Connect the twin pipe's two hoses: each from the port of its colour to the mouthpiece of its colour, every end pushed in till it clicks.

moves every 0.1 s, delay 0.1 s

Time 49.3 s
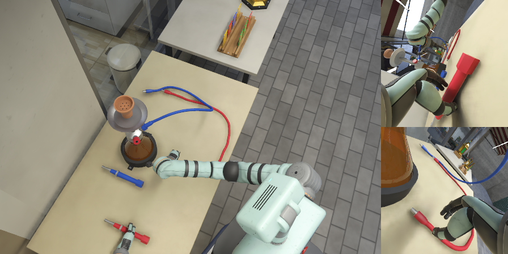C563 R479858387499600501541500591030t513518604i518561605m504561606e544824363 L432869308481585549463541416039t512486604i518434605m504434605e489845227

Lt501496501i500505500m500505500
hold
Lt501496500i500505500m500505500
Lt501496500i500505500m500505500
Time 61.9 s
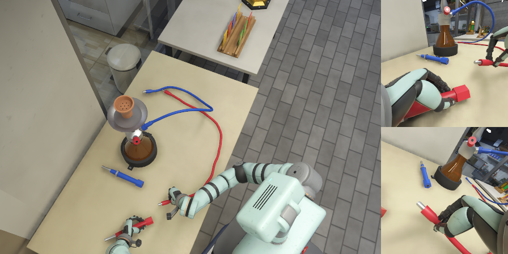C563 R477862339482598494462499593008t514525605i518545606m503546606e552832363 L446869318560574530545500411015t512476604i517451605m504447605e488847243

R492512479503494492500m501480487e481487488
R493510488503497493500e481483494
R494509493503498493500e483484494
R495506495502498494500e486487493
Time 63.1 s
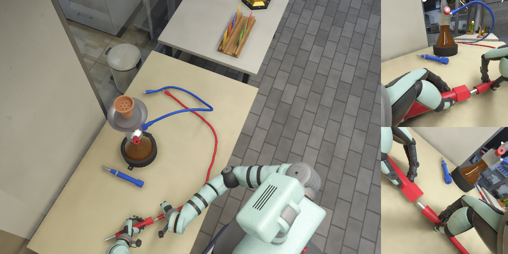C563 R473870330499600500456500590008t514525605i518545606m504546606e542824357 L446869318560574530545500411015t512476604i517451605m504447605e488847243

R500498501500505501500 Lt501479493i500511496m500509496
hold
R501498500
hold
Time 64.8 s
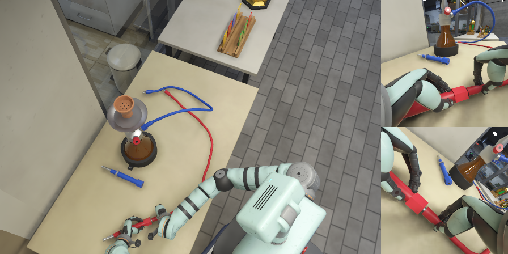C563 R465870327499600500468500595008t514525605i518544606m504546606e532812348 L445869318559575530545500411014t508476604i518452604m504447605e488847243

R493497496 Lt506479493i499511495m500509497
R497497497499501501500
hold
hold
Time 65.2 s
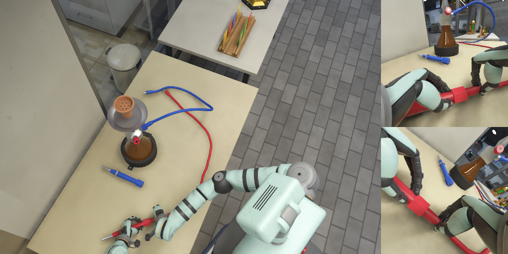C563 R464870326498600500470500595008t514525605i518544606m504546606e532811347 L445868318559575530545500411014t508475604i516452604m503446606e487847243

R502497500500499501500
R507497502500498501500e501498512
R510498504500497501500e500496516
R510498505500498500500e501497515
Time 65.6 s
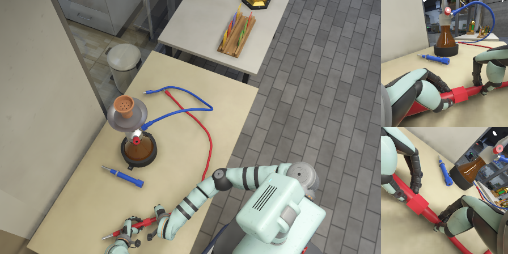C563 R466870327497600500467499594008t514525605i518545606m504546606e532810352 L445868318560575530545500411014t509475604i517452604m503446606e488847243

R508498503e501499508
hold
hold
hold
Rt506546471i496468480m501482489 Lt502489497i500506498m500504498
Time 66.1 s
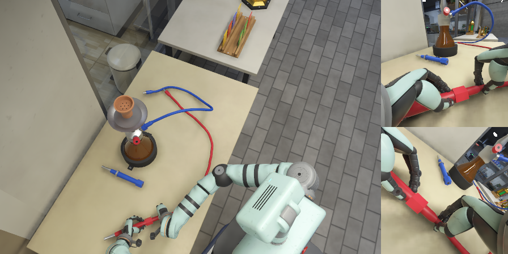C563 R468870328497600500466499594008t514525605i518545606m504546606e532810353 L446869319560574530545500410014t510476604i517452604m503447606e488847243

Rt502529487i498486492m500495495 Lt500501500i500501500m500501500
R502499501500499500500t499503498i500508499m500509498 Li500499500m500499500
Rt498493500i500518500m500515499 Lt500501500i500498500m500498500
Rt496490500i496517499m500515500 Lt500501500i500498500m500498500
Rt497489500i497511499m500509500 Lt500502500i499498500m500497500
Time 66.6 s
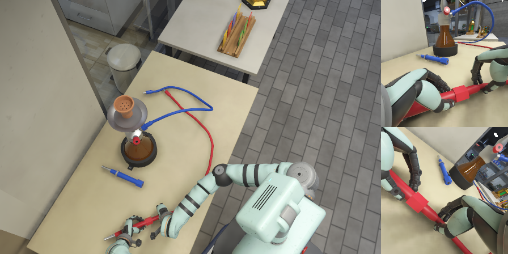C563 R468870328498600500466499594025t513521604i520559606m503559605e532810354 L446869318560574530545500411019t510478604i518449605m503444606e488847243

Rt499496500i498503499m500502500 Lt501508500i499489500m500492499
Ri499499500 Lt502511500i500485500m500491499
Rt501501500 Lt502506500
R502498500 Li501495500m500497500
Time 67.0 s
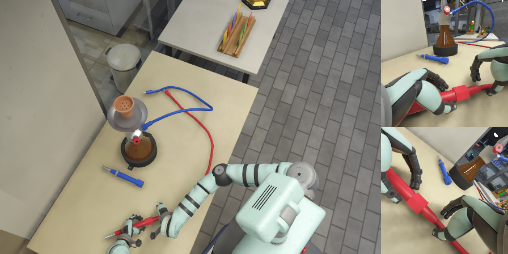C563 R468870328498600500466499594032t512517604i518561605m503561605e532810354 L446869318560574530545500411039t512487604i517436605m503436605e488847243

hold
Rt500501500
R502494500 L499495499
R502486500e495487504 L494489497
R501479500e491475506 L489484494
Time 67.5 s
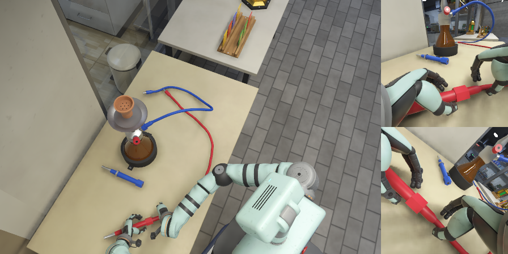C563 R468868328498600500466500594030t513518604i518561605m503561605e531808355 L445868318560574530545500411039t512486604i518435605m503435605e487846242

R501474500e490469507 L486480493
R502474500e491469506 L487480493
R502479500e494477504 L490484494
R502486501e497488502 L494489496
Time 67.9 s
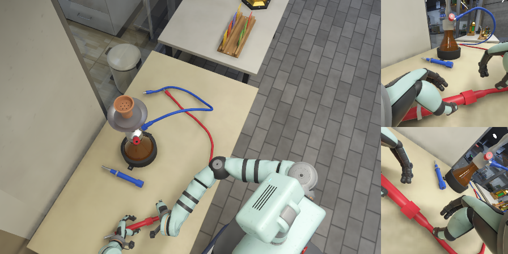C563 R468858328497600500465499594030t513518604i518561605m503561605e528795358 L439860315560574530545500411039t512486604i518435605m503435605e481843241

R502493501
hold
R501498500
hold
R505496501498499500500t500498500i500502500m500502500 L502496499501500501500
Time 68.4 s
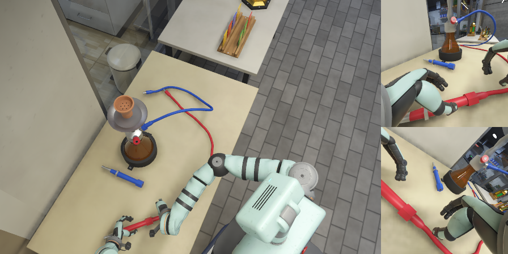C563 R468856328498600500466499594030t513518604i518561605m503561605e528794358 L438859314560575530545500411039t512486604i518435605m503435605e480842240

R511492502494497500500 L503492497501500503500
R518488505490494499500 L504488495501500506500e504502497
R524483509487491498500 L504485493502500508500e505503495
R527480515486489497500 L504482491504500509500e505503492
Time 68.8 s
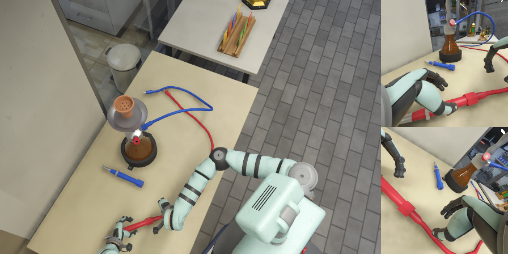C563 R474852329499599489459510591034t513516604i518562605m503563605e532792372 L438856313555578531545504411039t512486604i518435605m503435605e482843238

R527480522487487496500 L505480489504500510500e506502490
R526480528489485495500 L505479489504500510500e506502490
R524481535492484494500 L505479489504500510500e506502491
R521483541494483493500 L505479489504500511500e505501492
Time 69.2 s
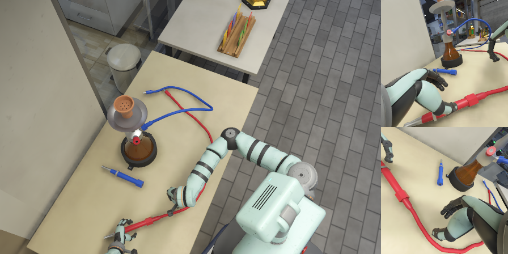C563 R485844339509596472443528577034t513516604i518563605m503563605e547792392 L439847308542583536543517411039t512486604i518435605m503435605e486844233

R519485545496483493500 L505478489504500511500e505501492
R518487547498483493500 L505479488504500510500e505501493
R517490549499482493500 L505479488503500510500e505501493
R516492550500482494500 L505479489503500511500
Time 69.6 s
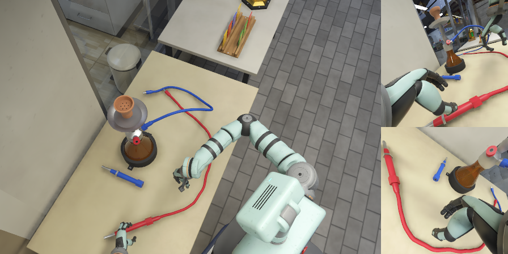C563 R493838359526592472428538558034t513516604i518563605m503563605e562791403 L441839303527587541540529413039t512486604i518435605m503435605e489845229

R516495551501482495500 L505479489504500511500
R516499551502483497500 L505479489504500510500
R516502550503483499500e527509508 L505480489504501510500
R518505549503482500500e528513507 L505480489504500511500
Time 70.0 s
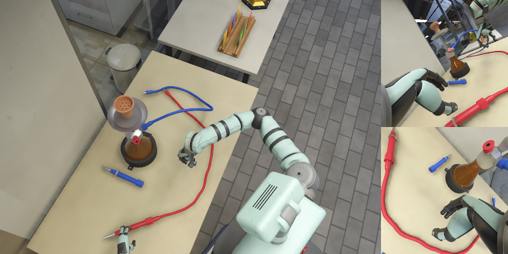C563 R501837382537591482417542537034t513516604i518563605m503563605e575793409 L442830298512588546534540415039t512486604i518435605m503435605e491845226

R521509548503483502500 L505480488504500511500
R524514544503484505500 L505480489504500510500e504502499
R526517539502484509500 L505479489504500510500e504501500
R528521532501486512500 L505481490503500510500e503501499
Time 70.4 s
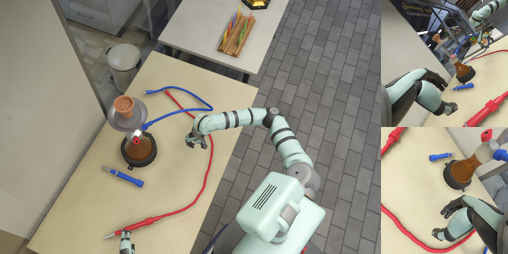C563 R510842403535593494408536516034t513516604i518563605m503563605e592800411 L443821293498586551527550418039t512486604i518435605m503435605e493846224

R529523525501488514500 L504485491503500509500
R528523518501490515500 L503488493502500506500
R526522512501491516500 L502490495502500504500
R522519508500493515500 L502493496501500503500
